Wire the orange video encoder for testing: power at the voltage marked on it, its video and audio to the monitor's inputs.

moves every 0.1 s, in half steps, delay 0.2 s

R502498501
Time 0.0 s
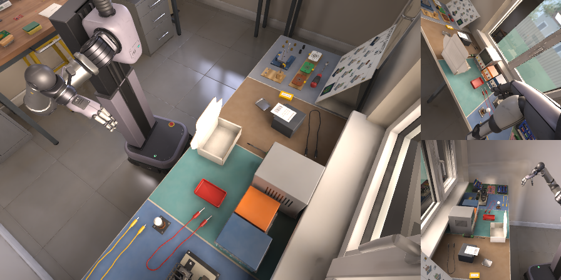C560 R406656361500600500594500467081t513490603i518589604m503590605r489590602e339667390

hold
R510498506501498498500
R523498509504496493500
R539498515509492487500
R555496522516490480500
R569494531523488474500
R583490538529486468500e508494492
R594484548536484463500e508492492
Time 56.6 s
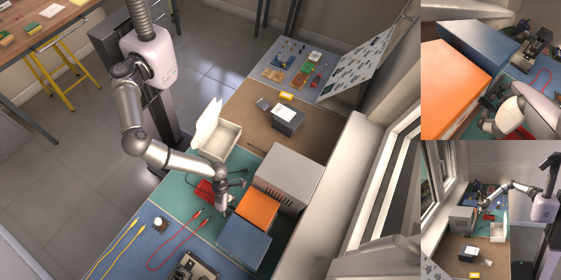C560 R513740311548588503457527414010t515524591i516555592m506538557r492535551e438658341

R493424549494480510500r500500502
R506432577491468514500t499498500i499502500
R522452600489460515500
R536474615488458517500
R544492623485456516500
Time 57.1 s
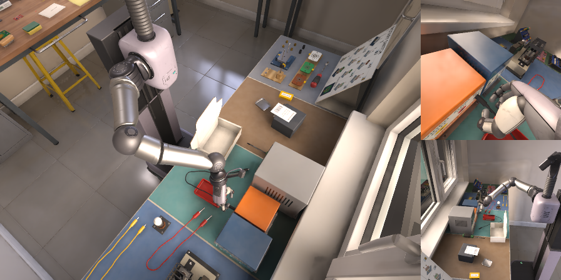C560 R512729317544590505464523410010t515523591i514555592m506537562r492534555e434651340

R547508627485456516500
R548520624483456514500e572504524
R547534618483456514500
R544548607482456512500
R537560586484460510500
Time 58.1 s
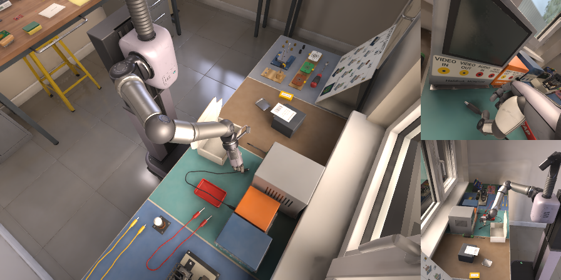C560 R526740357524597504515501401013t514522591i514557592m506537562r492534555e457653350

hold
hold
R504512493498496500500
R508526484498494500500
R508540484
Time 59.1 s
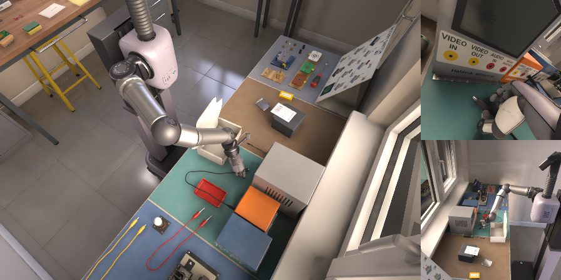C560 R527751354523597505520500402013t514522591i514557592m506537562r492534555e460660352

hold
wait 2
Rt500505500i500495500
hold
Ri501495500
Ri501495500
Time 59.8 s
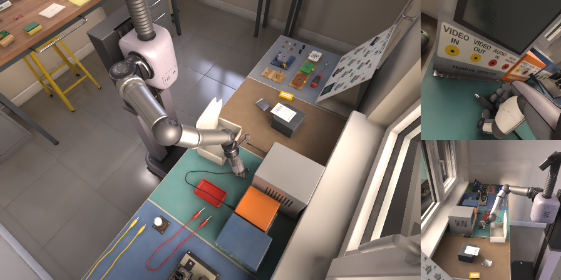C560 R527752354524597504520500402007t514525591i515554592m506537562r492534555e460661352

Ri501495500
Rt500502500i500495500
Rt500498500i500499500
Rt500503498i500496497m500500499r500500499
Rt501507496i502493495m500500497r500500497
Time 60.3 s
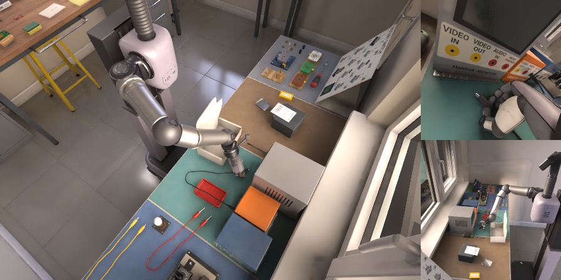C560 R527752354524597504520500402003t515526590i515548592m506537562r492534555e460661352

R500500502t501510495i502491494
R500482500t501507497i501493496m500500497r500500498
R500452498t500505499i500495498m500500497r500500498
R494418491502504500500t500503499i500496499r500500498
R485390481504510501500i501496499m500500497r500500498e457436473
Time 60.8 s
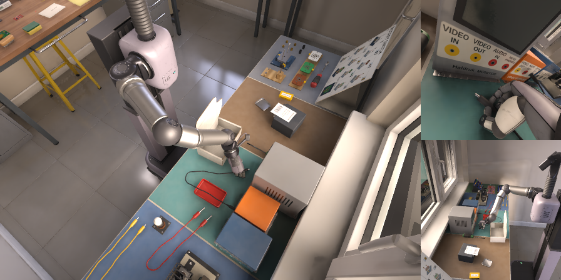C560 R527751354523597504520500402001t515528589i516547590m506537558r492534552e460661352

R471378466506518501500r500500498e441434469
R457378449509526502500t501504499m500500498r500500498
R441390432511534504500t501505498i501494497m500500498r500501498
R429408418511540504500t501507498m500501498
R420432406513544503500t501508497i501493496r500501499
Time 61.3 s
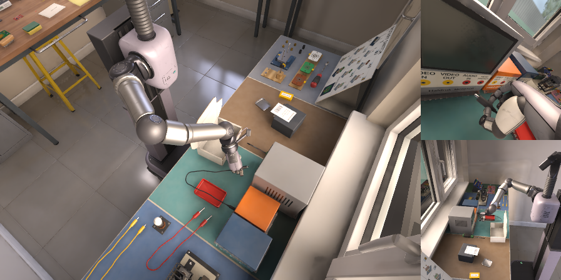C560 R523730348524597505509503400002t514527590i516547592m506537555r492534549e451649347

R412456400513546501500t501509496i501492495r500501499
R408482392515548501500t501507497i501493496
R410506390515548501500t501503499i501496498m500500499r500501499
R414530391514548499500e439528486
R421548393514546497500e454538488
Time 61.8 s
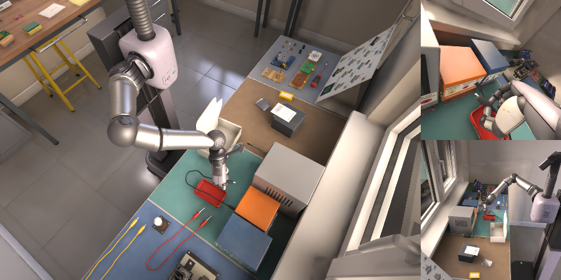C560 R504719325525597508475514404002t515528590i515547591m506538553r492536547e431643340

R430568397514546497500
R444582402512544497500
R467584413510540498500
R493576428507530496500t501506498i501495497
R509556451503520497500t501507497i501494496
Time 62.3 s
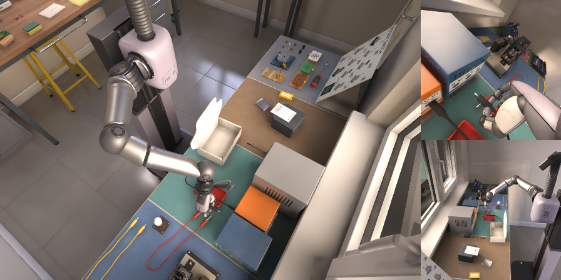C560 R492731306529595509450523417003t515527590i516547592m506538552r492536547e426649339

R510532473t501508497i501493496
Rt501509496i502492495
Rt500505498i501495498
Rt500504499i500496498
hold
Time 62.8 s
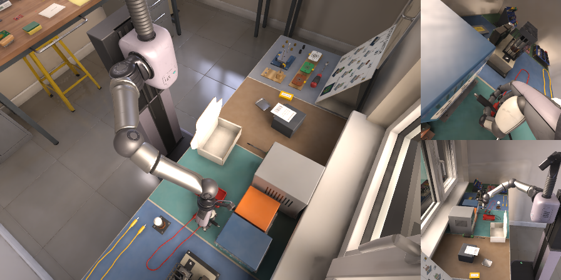C560 R493740298531595508441526424002t515528590i518547591m506538552r492536547e433656340

R500498502500500500500
Rt501504498
hold
R506498499500498500500
R511498495500496500500
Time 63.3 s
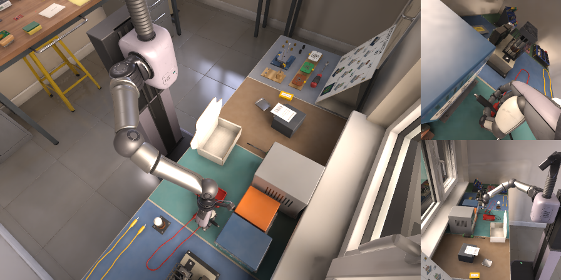C560 R493740298531595508441526424003t515527590i516547592m506538552r492536547e433656340

R517498492
R518496490
R518496490
R516496490
R513498493
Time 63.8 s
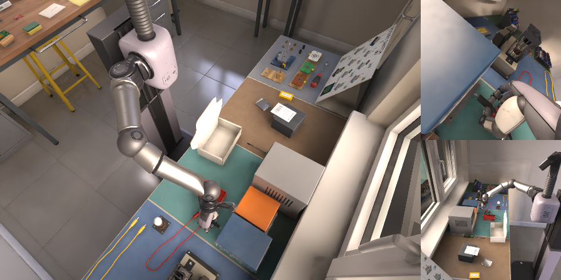C560 R496740296531595509442526423003t515527590i516547592m506538552r492536547e435656340

R511498493
R509498496
R509498496
hold
Rt501505498i500495497
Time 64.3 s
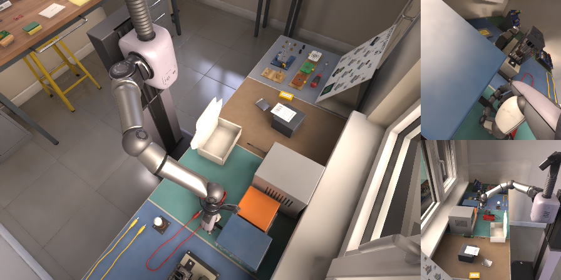C560 R498740294530595509442526423003t514527590i516547592m506538552r492536547e439658341

Rt502507497i501494496
Rt502508497i501493496
Rt502509496i501492495
Rt503510496i502491495
R504496499500508502500t503515492i503486491m500500501
R508496498503524505500t504518490i504483489
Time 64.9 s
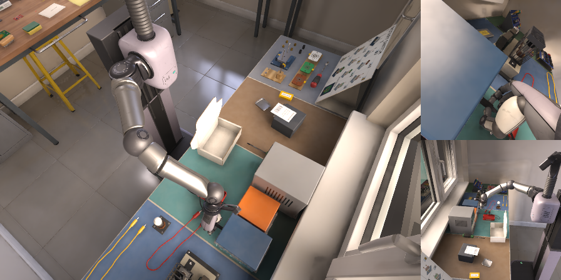C560 R498740294531595509442526423002t514528590i515547591m506538552r492536547e439658341

R514498497504538509500t504519489i503482487
R518498496505546511500
R518498496505540511500i504482488
R514498497504528507500
hold
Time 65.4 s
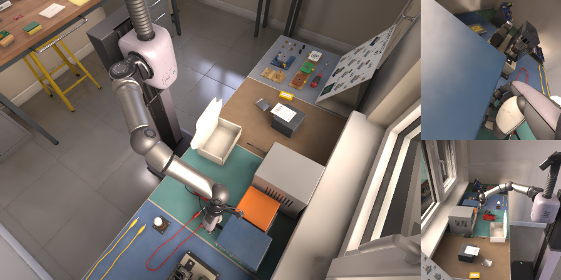C560 R499740294528596506429524434000t512529589i516546591m506538553r492536547e446660344

hold
hold
hold
R507498496500498498500
R509500494
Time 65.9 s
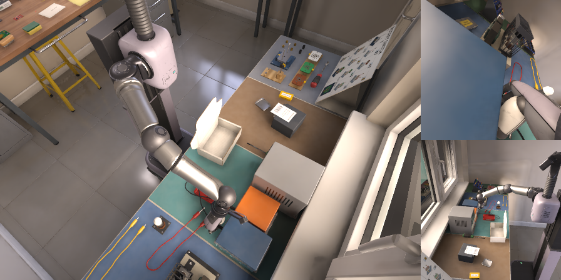C560 R500740293525597504421523443000t511529589i516546591m506538553r492536547e451663347

R513498493500502500500
R515498492500508502500
Rt509519489
R513498495500506502500
Rt507518490i504482487
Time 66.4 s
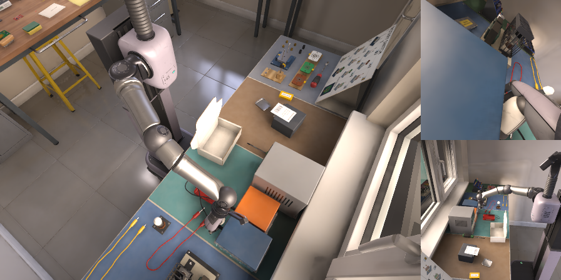C560 R500740293525597504420523444000t509530589i516546591m506538553r492536547e453665348

hold
hold
hold
hold
R506498499497488497500t509514492i503484489
R502498500497476495500t509513493i503485490
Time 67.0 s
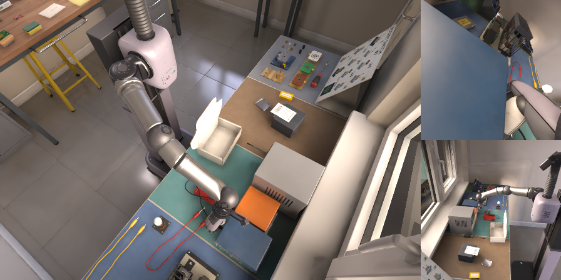C560 R501740293525597503419523446000t507531589i516546591m506538553r492536547e455666349

R498498500496466491500t509511494i503486491
R497498503496460491500t508511495i503487492
R495498503496460491500t507511495
R493498506496462491500i503488493
R495498505498474492500t504511494i502489493
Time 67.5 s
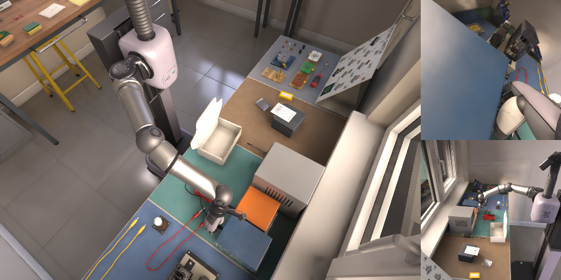C560 R500740293528596506431524432000t511529589i516546592m506538553r492536547e448662345

R497498505499484496500t503511494
Rt502508497i501492496m500500499
Rt501505498i500495497
hold
hold
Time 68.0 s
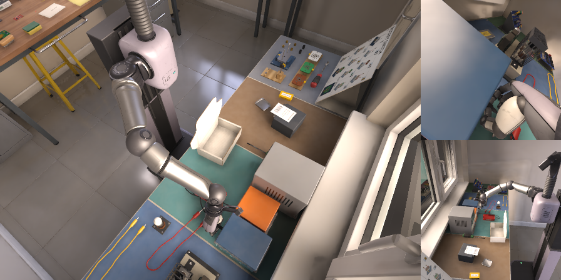C560 R500740293531595509442526423002t513528590i515546592m506538553r492536547e441659342

Rt500503499i500497499
Rt500501500i499500500
Rt500499500i500501500
Rt500497500i500502500
Rt500496500i500503500
Rt500495500i499508500m500499503r500499502
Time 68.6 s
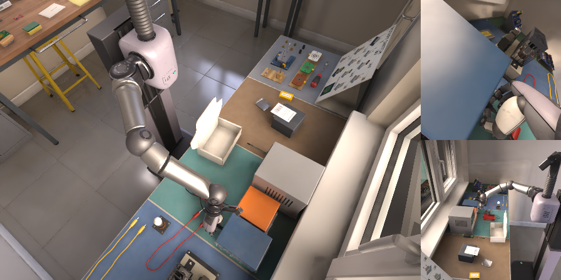C560 R500740293530595509442526422004t513526591i515548592m506538552r492536547e441659342

Rt500498500i499506500m500499505r500499504
Rt501501500i499504499r500499504
R496490501499496494500m499500505r500499505
R492478500500488484500m499500505r500499504
R484466500498480474500m500500504r500499504
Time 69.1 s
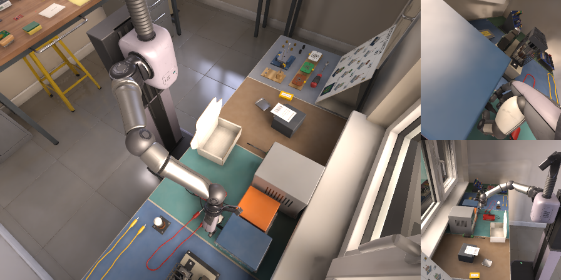C560 R500740293531595509443526422010t514523591i514555591m506536558r492535552e440658342

R478456501497474464500m500500503
R472452503495472460500t500499500i500501500
R468450504492474459500
R464452504490474457500
R461454507488476458500t500499500
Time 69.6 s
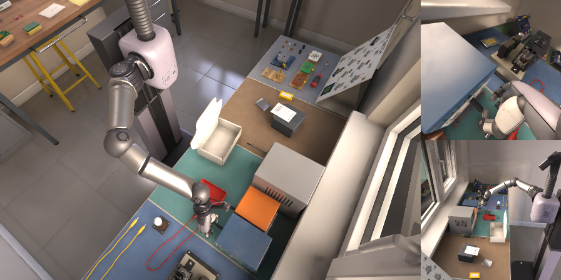C560 R496733293547587513460534415011t514523590i514556591m505536562r492534556e426654339

R453458509485476456500
R447460513484476459500
R437464513480476460500
R430468515476478460500
R421470515474478461500
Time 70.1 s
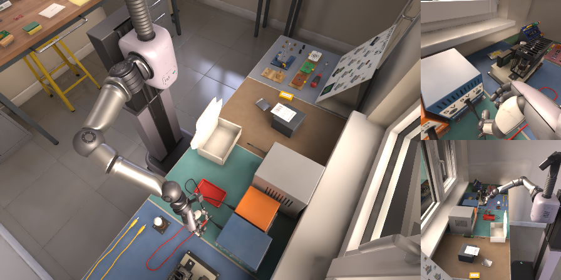C560 R488724294568571516486534407012t514522590i514557591m505536562r492534556e402655340

R413474517471480464500
R406478518467480467500
R398482520464480470500
R388486523463480474500
R379488521460480481500
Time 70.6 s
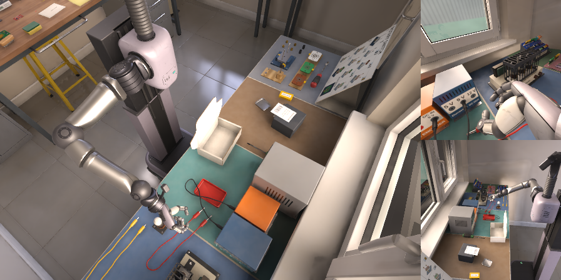C560 R470718297583554514508514401012t514522590i514557591m505536562r492534556e376662353

R370492517458478487500
R365498514456478496500
R363506512458476504500
R363514512462474513500
R369520511468470520500
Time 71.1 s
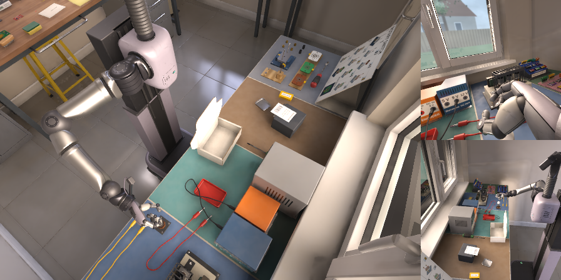C560 R447717299586550512521487403012t514522590i514557591m505536562r492534556e364662364

R378528506474470529500
R390536506481468533500
R404542502486468538500
R420546501493468539500
R434550499497470540500
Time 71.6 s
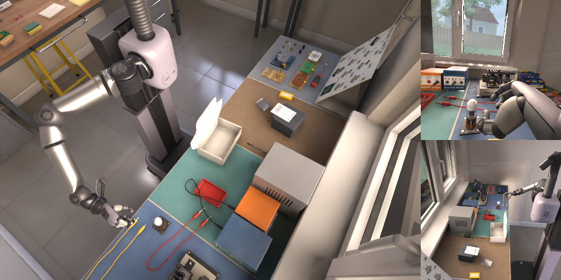C560 R421723300574565517543473414012t514522590i514557591m505536562r492534556e361658369

R448554498502470541500
R460556497503468540500
R477556497505468538500
R491554496506470535500
R500544498507476527500
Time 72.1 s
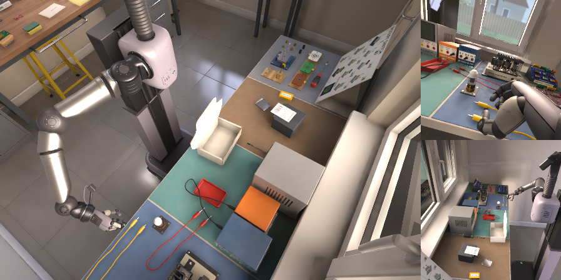C560 R407735300546584531569489428012t514522590i514557591m505536562r492534556e368656360

R504526499504484518500
hold
R502502501501498504500
hold
hold
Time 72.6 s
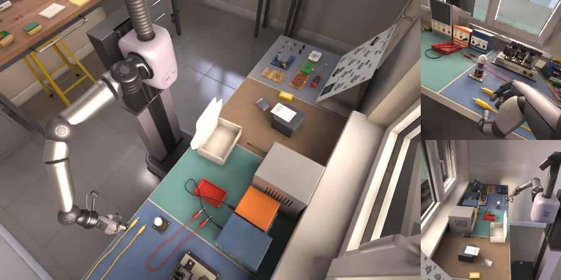C560 R406741300531587537577500436012t514522590i514557591m505536562r492534556e373658355

R517504494500498500500
R530512489500494500500
R536524487500492500500
R534536488500492500500
R525542492
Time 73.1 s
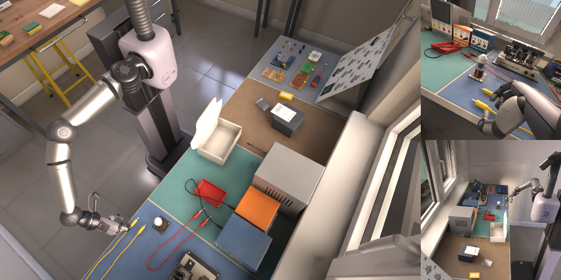C560 R409742299531587538578500437012t514522590i514557591m505536562r492534556e375659353

R516542496498496500500
R508534500
R502526501
hold
R500506502
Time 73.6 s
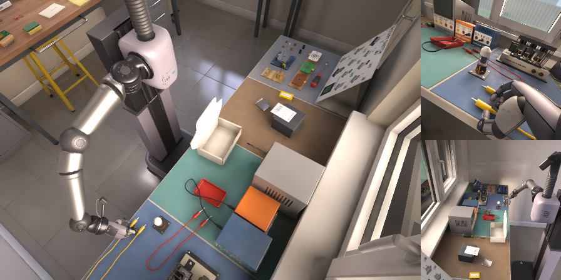C560 R413750297529587539580500440012t514522590i514557591m505536562r492534556e385663347

hold
hold
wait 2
Rt500504500i500495500
hold
Rt500504500
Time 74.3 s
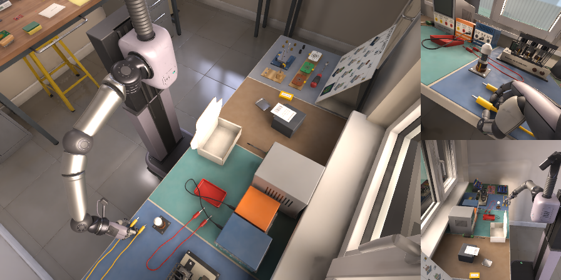C560 R412752297529588539580500440012t514522590i514557591m505536562r492534556e387665346

Ri501495500
hold
Rt500502500i501495500
Rt500502500i500497500
Rt500500499i500498499
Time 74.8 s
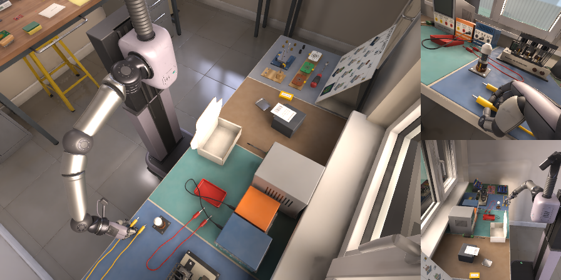C560 R412752297529588539580500440004t515527590i516549592m505536562r492534556e387665346

Rt500504498i501495497m500500498r500500498
Rt501508496i502492495m500500497
R506486507499502496500t500504498i500496497r500500497
R511460514500506490500t500504499i500496499m500500497
R523438527500514482500r500500498
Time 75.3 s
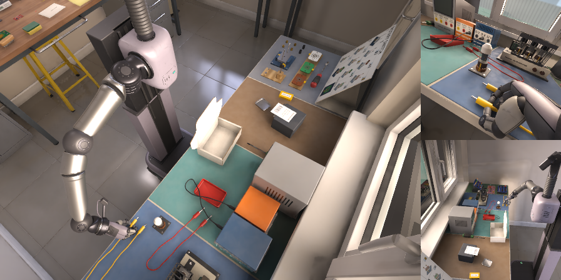C560 R412752297529588539580500440002t515527589i516547591m505536561r492534554e387665346

R537424543504522472500m500500497r500500498e411458558
R550426556507528470500t501505499i501495498r500500498e414460564
R560432562513532468500e429468562
R566444562518534471500t501506498m500500498r500500498e444474559
R568454562522536472500i501494497m500500498r500500498e456482550
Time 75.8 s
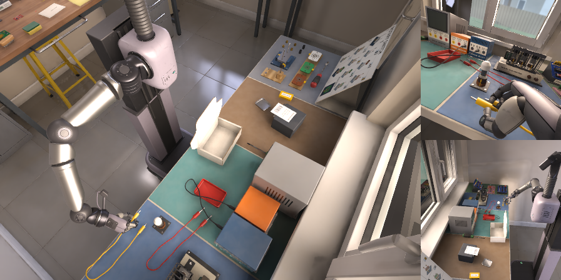C560 R417741303544582536573491432002t514527590i516547592m505536557r492534551e374658355

R570464559527536475500m500500498r500501498
R569470557529534477500m500501498
R570476553532534480500r500501499
R571480549535532481500r500501499
R574482544537530483500
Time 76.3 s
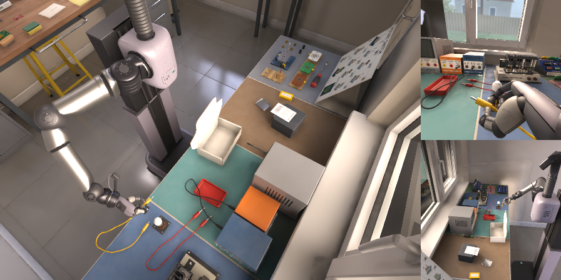C560 R431732315566567534552491415002t515528590i516547592m505537554r492534548e364654365

R575484540539530484500r500501499
R577486537540528486500
R578488535542526488500
R580490534543522492500
R582492534546520493500
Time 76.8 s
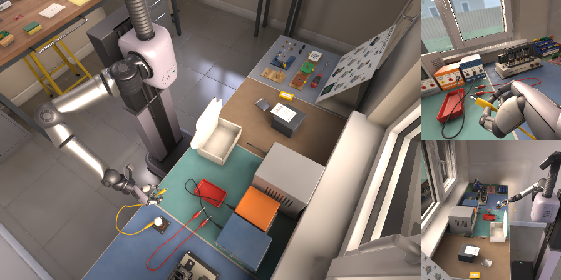C560 R446728323580550533532510406002t515528590i516547592m505537553r492536547e361657368

R586494531547518497500
R587498529548516501500
R589498528547514507500
R590502526546514512500e544522452
R592504525545512518500
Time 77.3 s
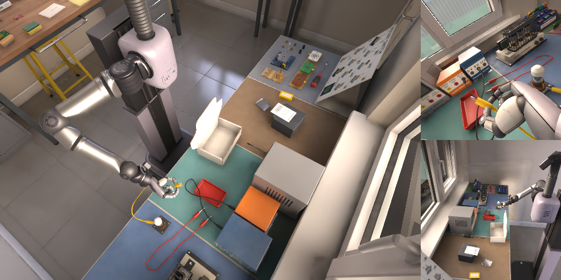C560 R462726330587536534520538410002t515528590i516547592m505537553r492536547e364661364

R591506521542512523500
R591508519538512530500
R591512517533514535500
R592514513526516539500
R591518511518516543500
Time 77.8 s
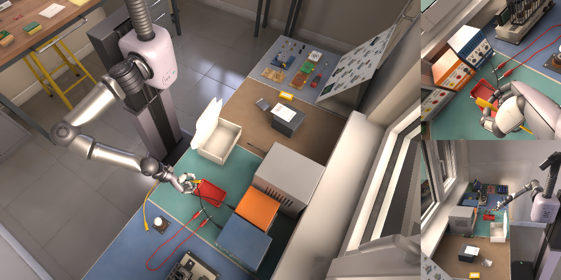C560 R480727335586535537505566425002t515528590i516547592m505537553r492536547e377663352

R590520507511518545500
R590522505505520546500
R591524501499522546500
R594528498492524543500t502506498
R591532495486524536500
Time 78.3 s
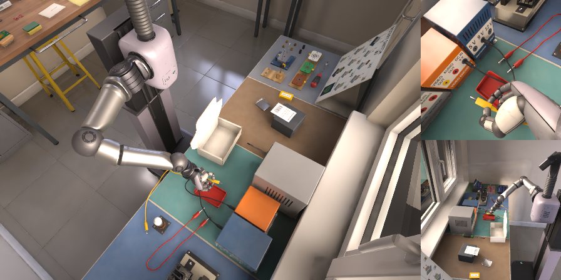C560 R500732336576557532473572436002t515528590i516547592m505537553r492536547e412652339

R586532490484522527500t502507497
R566528491485516516500t501508497i501492496
R541516492t501509496i501491495
R518506498t501508497i501492496
Rt501505498i501495497
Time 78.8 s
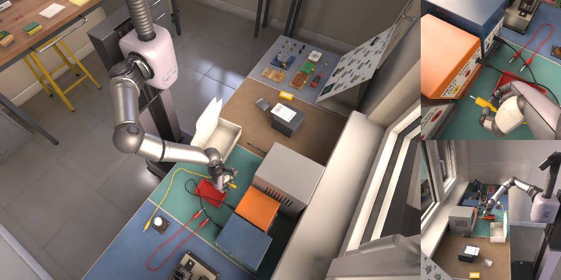C560 R516739334565574516450558436002t515528590i516547592m505537553r492536547e439651341

hold
hold
R506498499
R511498493500498498500
R514498490
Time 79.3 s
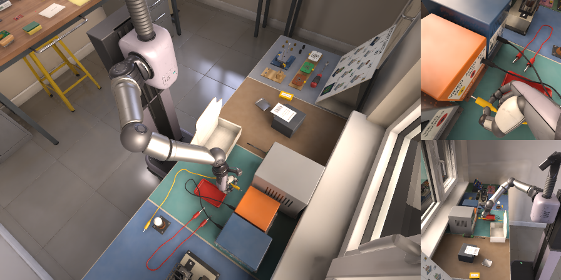C560 R517740334565574515449557436002t515528590i515547592m505537553r492536547e440651342

R516498490
R516498490
R515498492
R513498493
R511498495
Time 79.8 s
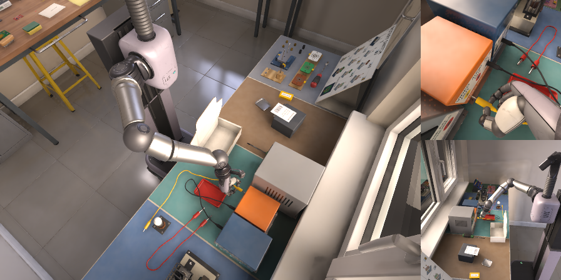C560 R520740331566574515450558435002t515528590i515547592m505537553r492536547e442652342

R511498495
R509498496
hold
Ri501494497
R504498499t501507497i501493496
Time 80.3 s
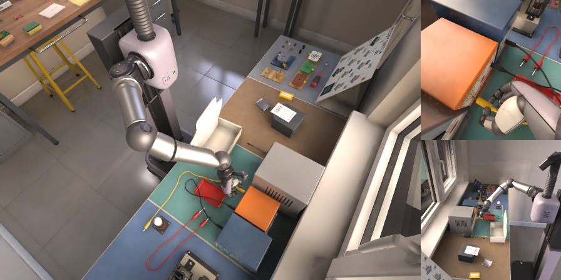C560 R522740330566574515450558435002t515528590i515547592m505537553r492536547e443653343

Rt501508496i502492495
Rt502509496i502491495
Rt502510495i502490494
Rt502511495i501489494
R506498499501504504500t503516491i503484489
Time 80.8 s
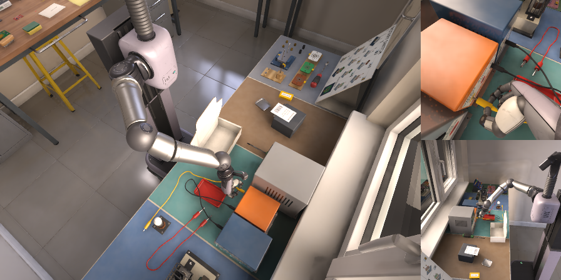C560 R522740330566574515450558435001t514528590i517547592m505537553r492536547e443653343

R510498498504514509500t503519489i503482487
R514498497508524515500t504520488i503481486
R515498494510530518500
R517498492511532520500
R515498492513534521500
